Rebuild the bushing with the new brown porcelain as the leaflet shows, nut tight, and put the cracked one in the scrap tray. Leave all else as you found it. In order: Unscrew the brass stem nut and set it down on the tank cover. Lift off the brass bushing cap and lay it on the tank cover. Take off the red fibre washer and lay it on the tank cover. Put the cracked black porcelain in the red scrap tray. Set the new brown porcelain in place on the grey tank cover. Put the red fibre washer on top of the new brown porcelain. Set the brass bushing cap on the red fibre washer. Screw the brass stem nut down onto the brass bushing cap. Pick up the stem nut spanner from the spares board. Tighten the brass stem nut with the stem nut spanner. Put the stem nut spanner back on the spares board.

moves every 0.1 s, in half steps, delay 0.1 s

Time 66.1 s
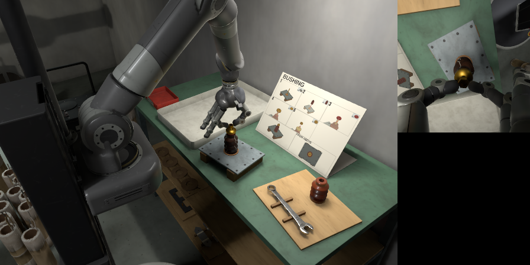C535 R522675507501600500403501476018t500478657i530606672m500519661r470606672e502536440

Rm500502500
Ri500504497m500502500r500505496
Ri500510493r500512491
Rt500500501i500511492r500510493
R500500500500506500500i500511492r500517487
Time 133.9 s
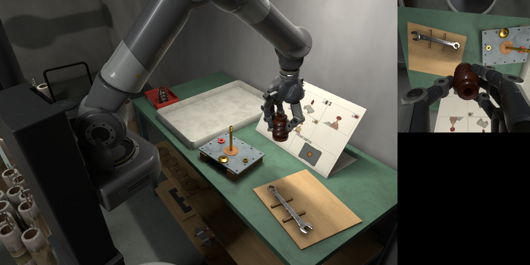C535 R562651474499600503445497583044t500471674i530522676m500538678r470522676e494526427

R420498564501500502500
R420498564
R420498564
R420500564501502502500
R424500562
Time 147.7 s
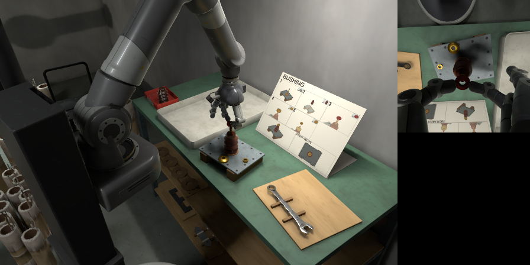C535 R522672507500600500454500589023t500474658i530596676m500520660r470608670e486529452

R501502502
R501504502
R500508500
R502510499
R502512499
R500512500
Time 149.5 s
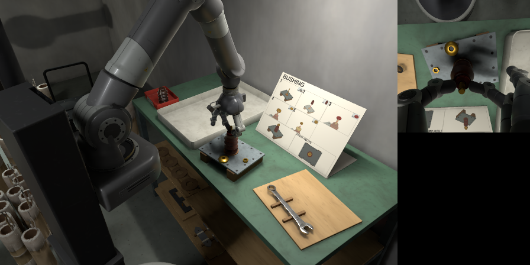C535 R522682508500600500454500589023t500473658i530596676m500520660r470608670e490535456

Rt500498500m500502500
Rt500497500m500503500
Rt500495500i500504498m500507500r500502499
Rt500491501i500515492m500512500r500509493
Rt500494500i500520488r500507495
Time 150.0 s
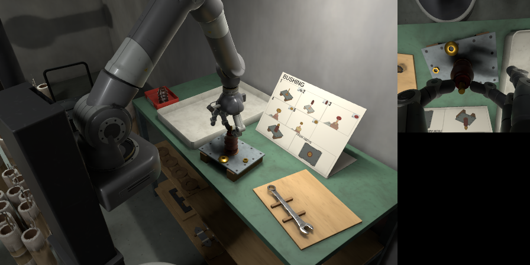C535 R522682508500600500454500589027t500472658i530596676m500522660r470608670e490535456

Ri500519488
Ri500513490r500512490
Ri500509493r500509492
Ri500506495r500508493
Rr500505496
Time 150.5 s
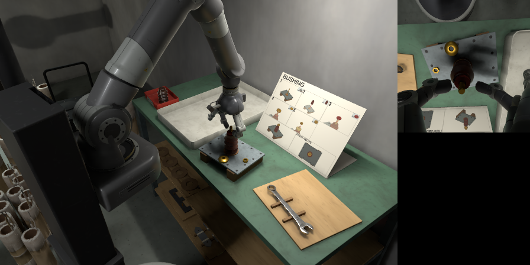C535 R522682508500600500454500589044t500465658i530620661m500533660r470618663e490535456

R500496500500496500500r500503497
R500486500500490500500r500504497
R499474498500482500500
R499462498500474500500
R499454498500470500500
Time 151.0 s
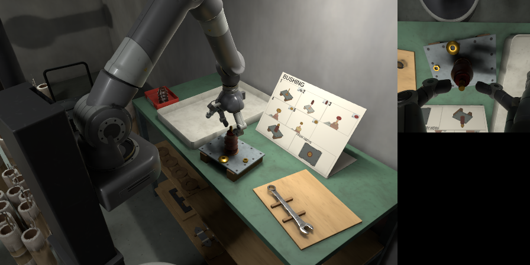C535 R522679507500600500447500585045t500465658i530624657m500533660r470625657e490533454

R499454496500468500500
R493464488500466500500
R486480475500466500500
R479492463499466503500
R475500458499466503500
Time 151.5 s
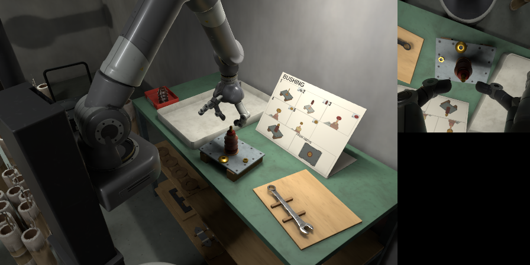C535 R521669504501600500423500564045t500465658i530624657m500533660r470624658e487527446

R475506458500466500500
R478510461500466500500
R481520469500466500500
R487534477500468500500
R493546488500466500500
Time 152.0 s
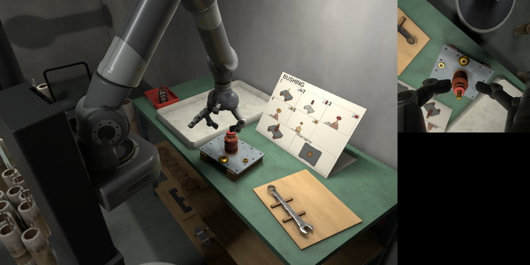C535 R514671494500600500406500535045t500465658i530624657m500533660r470624658e486524439

R498558494500466500500
R499570498500474500500
R500576500500484500500
R501570502500492500500
R500552500
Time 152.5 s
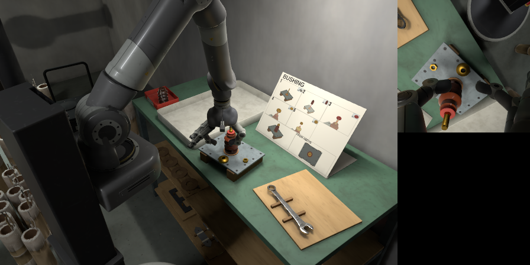C535 R514688492500600500400500509045t500465658i530624657m500533660r470624658e496534446

R499530498
R500510500
R500502500
hold
hold
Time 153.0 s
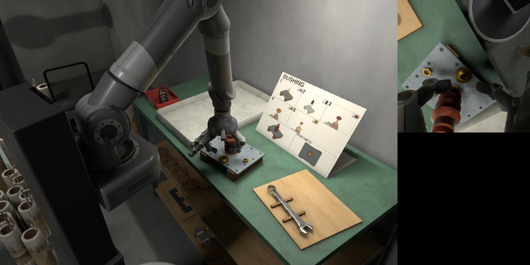C535 R514696492500600500400500508045t500465658i530624657m500533660r470624658e499539450

R500512500
R500524500
R500530500
R500530500
R497526499
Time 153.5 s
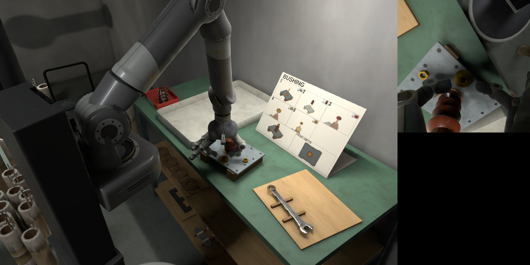C535 R514701492500600500400500508045t500465658i530624657m500533660r470624658e500542453

R500518500
hold
R500502500
hold
hold
Rt500502500m500496500
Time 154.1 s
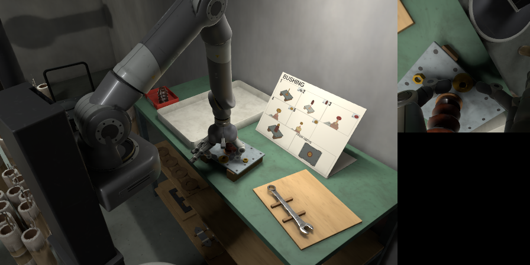C535 R513705492500600500400500508045t500465658i530624657m500533660r470624658e501545455

Rt500510500m500489500
Rt500507500m500494500
Rm500495500
Rt500500499m500497499
Rt500502498i500496503m500494497r500499501
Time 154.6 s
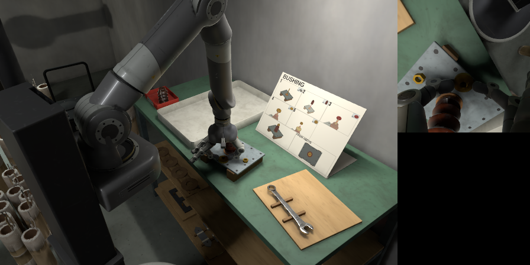C535 R514705492500600500400500508033t500470659i530624657m500526661r470624658e501545455

Rt500504497i500493506m500490496r500494505
Rt500505497i500492506m500490496r500491508
Rt500507497i500492506m500489496r500491507
Ri500492506r500492506
Ri500492505r500494504
R502500499i500492505
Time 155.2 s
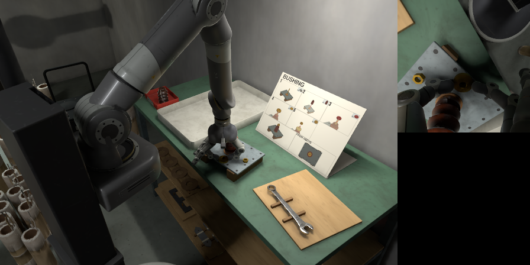C535 R513705492500600500400500508033t500469658i530613666m500525660r470611668e501545455

Ri500492505
R500498500i500492505r500502498
R500488500i500492505
R498472501i500493504
R498444501
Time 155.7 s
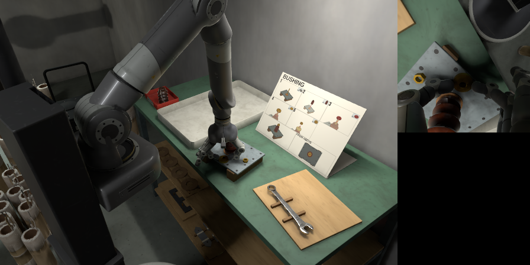C535 R514704492500600500400500508033t500469658i530601674m500525660r470603674e501544455

R500420500
R501404497500498500500
R500398500500496500500
R501396504498492501500
R507404512498488501500
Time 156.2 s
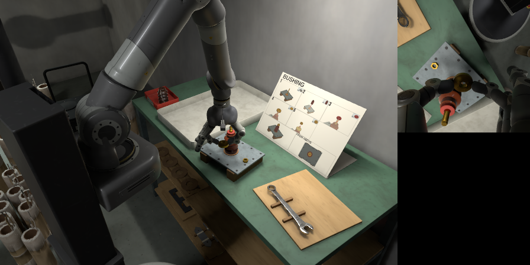C535 R514682492501600501400501506032t500469658i530597676m500525660r470602674e493530442

R523436536501488502500
R533472558501488502500
R538500563498486501500
R532510554498486501500
R518516529500488500500
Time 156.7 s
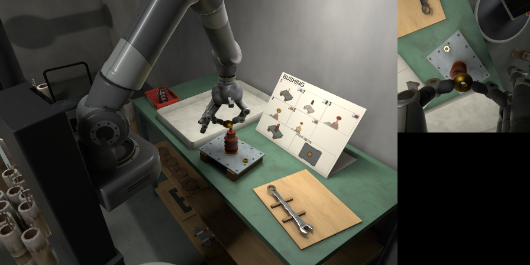C535 R519668501500600500400500496032t500469658i530597676m500525660r470602674e492528439

R506520509502490499500
hold
R498502501
hold
hold
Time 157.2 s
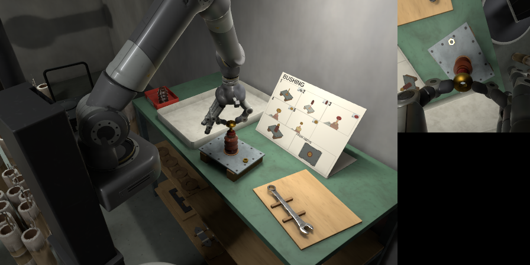C535 R522672507500600500401500487032t500469658i530597676m500525660r470602674e496532442

R500502500
R500506500
R500510500
R500510500
R500510500
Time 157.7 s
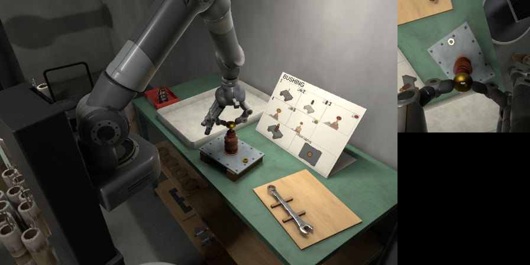C535 R522673507500600500401500487032t500469658i530597676m500525660r470602674e496533443

R499512498
R499518498
R500522500
R500520500
R500514500
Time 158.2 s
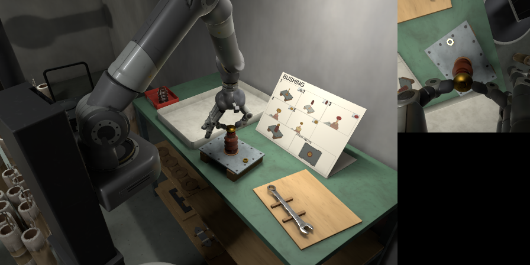C535 R522677507500600500401500487032t500469658i530597676m500525660r470602674e498535445

R500508500
R500502500
hold
hold
Rt500504499m500495498r500503498
Rt500501500m500499500r500501500
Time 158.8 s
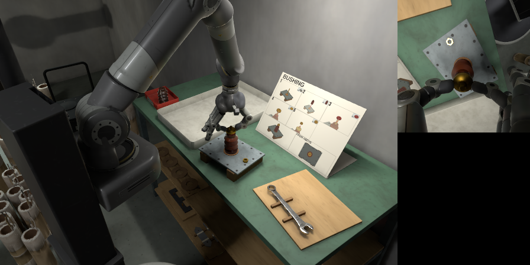C535 R522680507500600500401500487032t500469658i530597676m500525660r470602674e499536445

Rt500498500m500502500
Rt500497500m500503500r500501499
Rt500495500m500505500
Rt500498500i500512493m500504500r500511493
Ri500520488r500515490
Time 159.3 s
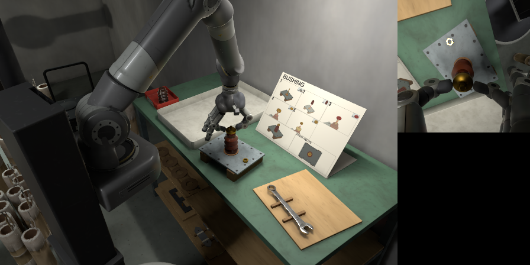C535 R522680507500600500401500487039t500466658i530597676m500529660r470602674e499536445

Rt500501500i500520487
Ri500513490r500507495
Rr500505496
R500490500500498500500i500505496r500505496
R500472500500492500500i500506495r500507494
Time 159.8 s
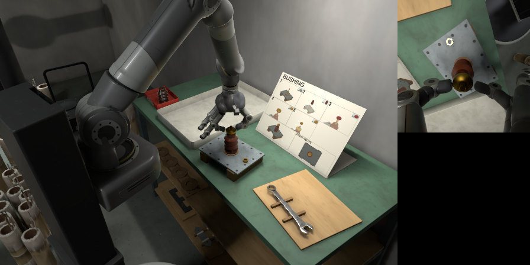C535 R522680507500600500401500487040t500467658i530616665m500530661r470617664e499536445

R505456491500486500500i500504497r500507494
R513448480500482500500i500505496
R525458464500478500500i500505496
R539482446500478500500i500505496
R546506437498478501500
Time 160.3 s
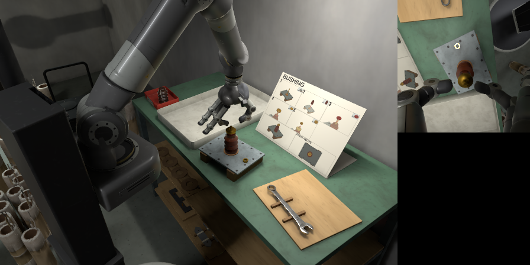C535 R526669501501600500404501471040t500467658i530622659m500530661r470624657e496531438

R548522436498478501500
R537544451500478500500
R518572474500478500500i500502498
R505588491500484500500
R500588500500492500500
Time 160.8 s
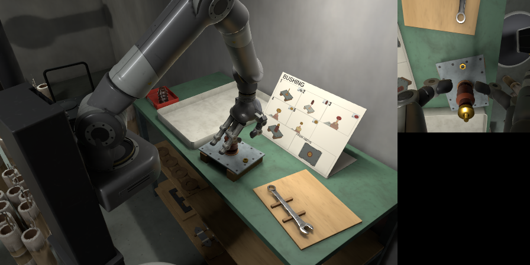C535 R535681488500600500413500451040t500467658i530623659m500530661r470624657e504536430

R502572499i500503497
R500552500
R498532501
hold
hold
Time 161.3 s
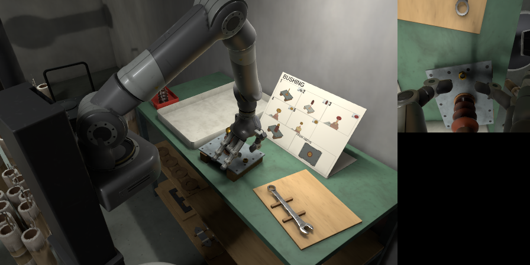C535 R535697488499600500414499449040t500467658i530622659m500530661r470624657e511547436

hold
R500500500
R500508500t500506500i500502498m500494500
R501518502
R501526502
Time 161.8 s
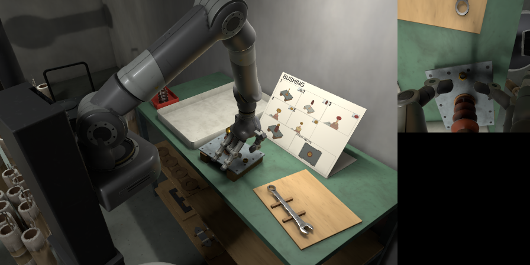C535 R535697488500600500414500450038t500468658i530622659m500529660r470624657e512547437

R501532502t500503500m500495500
R500530500t500503500
R500522500
R500514500t500499499m500499499
R500504500t500501498i500502498m500496498r500499501
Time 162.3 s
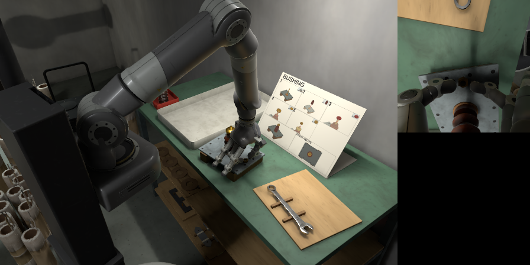C535 R535705489500600500414500450024t500474658i530621660m500522660r470624657e514552440

Rt500502500i500503497m500500499r500500499
Rt500502499i500503497m500497499r500499500
Rt500502500i500504496m500502501r500501499
Rt500505500m500496501
hold
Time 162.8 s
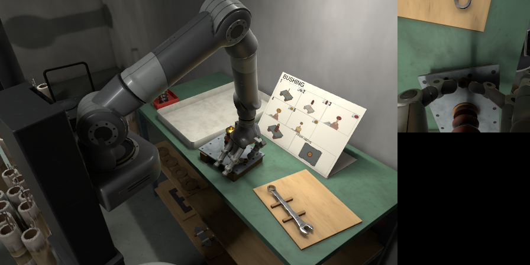C535 R536705489500600500414500450021t500476657i530620661m500520659r470620661e514553440

Rt500505500m500495500
Rt500504500m500495500r500503497
Rt500503500m500495500
Rt500499500m500499500
Rt500501498i500503497m500496497r500502499
